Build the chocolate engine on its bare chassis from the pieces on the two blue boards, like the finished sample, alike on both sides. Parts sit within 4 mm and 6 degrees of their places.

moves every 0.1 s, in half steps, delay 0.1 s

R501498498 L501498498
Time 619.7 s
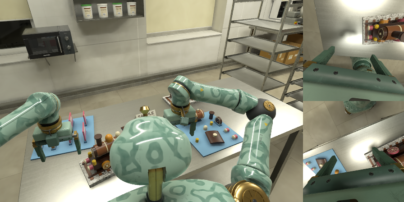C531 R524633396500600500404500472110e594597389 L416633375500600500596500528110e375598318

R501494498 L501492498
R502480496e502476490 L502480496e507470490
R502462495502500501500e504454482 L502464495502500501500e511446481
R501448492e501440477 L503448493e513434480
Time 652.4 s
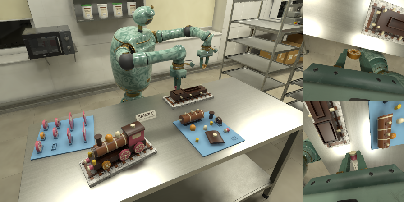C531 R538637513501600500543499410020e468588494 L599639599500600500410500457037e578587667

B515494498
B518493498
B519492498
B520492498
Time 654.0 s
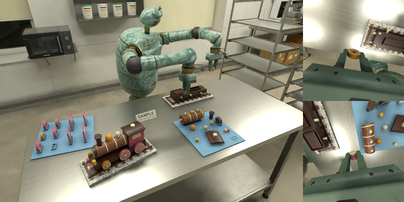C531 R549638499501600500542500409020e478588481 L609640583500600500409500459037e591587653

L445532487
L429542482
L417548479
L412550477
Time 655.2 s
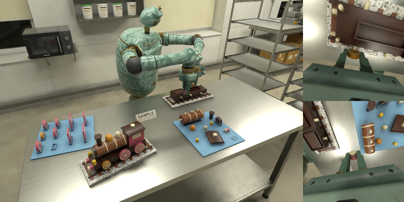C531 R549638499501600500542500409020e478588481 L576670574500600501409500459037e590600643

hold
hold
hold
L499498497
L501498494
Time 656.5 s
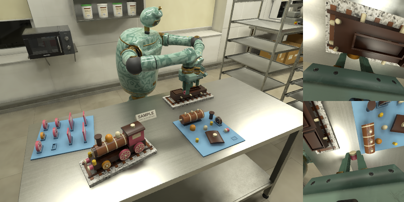C531 R549637499501600500542500409020e478588481 L578670569500600500409501459037e588601639

hold
L500500500500500500510
hold
hold
hold
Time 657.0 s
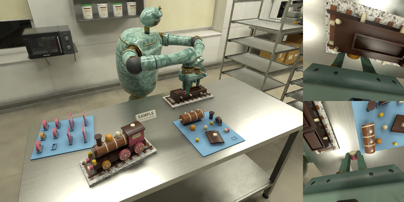C531 R549637499501600500542500409020e478588481 L578670569500600500409501459047e588601639

R502500505 L498492499
R510502513 L498482499
R525506528 L500462500
R538512547 L501440503
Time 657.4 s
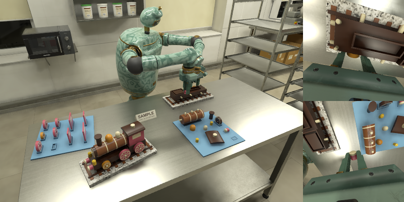C531 R551638502501600500542500409020e481588482 L578667569500600501409501459047e588599639

R552516566 L512440512
R562520577 L526460525
R570522585 L547478542
R573522587 L566492559
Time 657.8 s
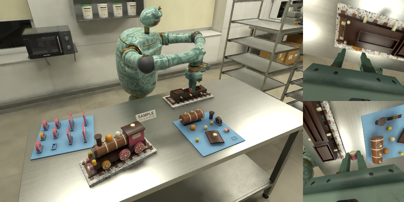C531 R564643517500600500542500409020e498589488 L583657574500600500409501459047e590593645

R572522586 L576500570500500500483
R571522588 L583502575
R571522588 L585500576
R571522588 L585498576
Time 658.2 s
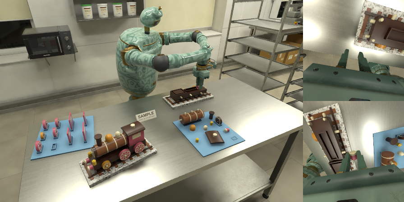C531 R579647536500600500542500409020e516592500 L601658590500600500409500459030e593595661

R570522585 L582500577
R572522586 L584500578
R569524582 L585500576
R563530576 L583500575
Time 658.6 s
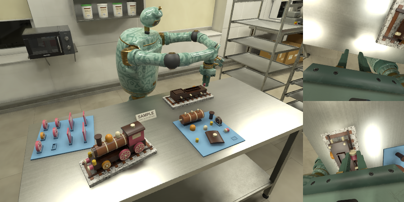C531 R594653554500600500542501409020e531595518 L619658606500600501409500459030e593598673

R550542561 L583500575
R533558539 L583500575
R518560519 L585500574
R507546505 L585500574
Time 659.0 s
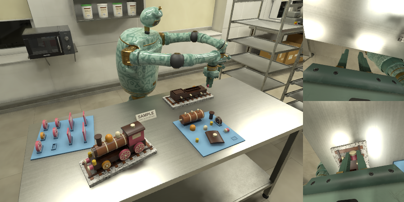C531 R602664564500600501542501409020e537602531 L637658623500600501409500459030e592600679

R500526500 L576500570
L567498562
L553498547
L537498531
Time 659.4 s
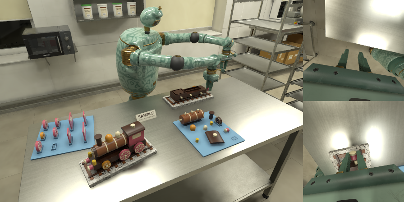C531 R602667564500600501542500409020e537605531 L652658637499600501409500459030e593602677

L520500515
hold
hold
hold
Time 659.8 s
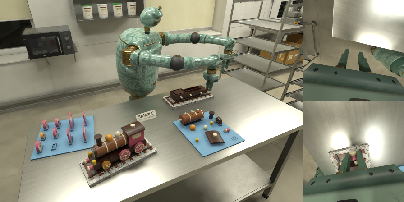C531 R602667564500600501542500409020e537605531 L654659639500600501409500459030e593602676

hold
hold
hold
R498498499
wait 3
R496498498
R493498497
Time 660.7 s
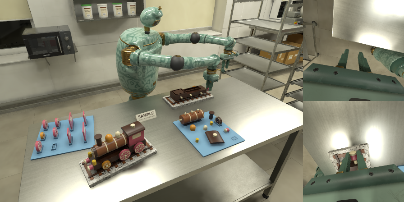C531 R602667563500600501542500409020e537604531 L654659639500600501409500459030e593602676

R489498495
R485498494
R484498493
R484498493
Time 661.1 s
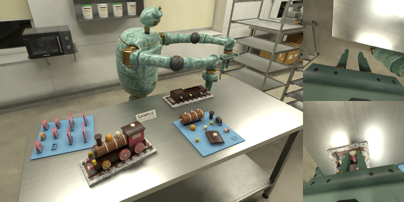C531 R599667562501600501542500409020e536604527 L654659639500600501409500459030e593602676

R487498494
L499498502
R496500500
hold
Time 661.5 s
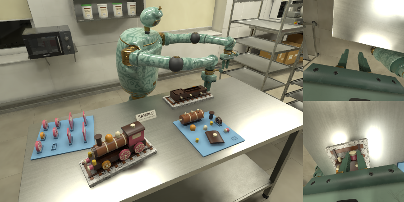C531 R598667561501600501542500409020e535604525 L654659639500600501409500459030e593602676

hold
hold
hold
R496500500500500500510
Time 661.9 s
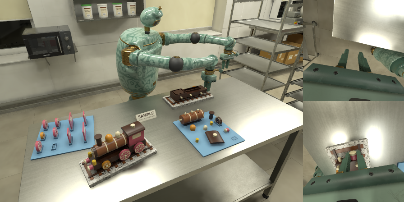C531 R598667561501600501542500409020e535604525 L654659639500600501409500459030e593602676

hold
hold
hold
R498492499
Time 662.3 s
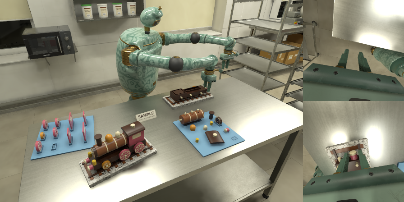C531 R598667561501600501541500409030e535604525 L654659639500600501409500459030e593602676

R500482500
R498464499
R497450497500498500500
R491448485500494500500
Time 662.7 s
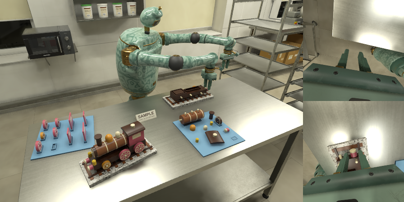C531 R598661561501600501542500409030e534600525 L655659639500600501409500459030e593602676

R479460463500488500500
R467480440500482500500
R459492419500476500500
R452496405499470502537
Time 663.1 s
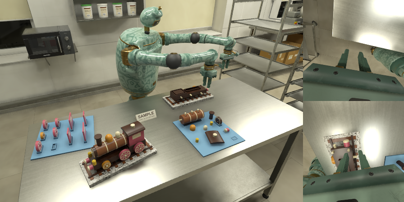C531 R592655549502600500553499415030e528596513 L654659639500600501409500459030e593602676

R449496401501468503500e443498427
R450496400501468503500
R450496400500468500500
R451496402500468500500
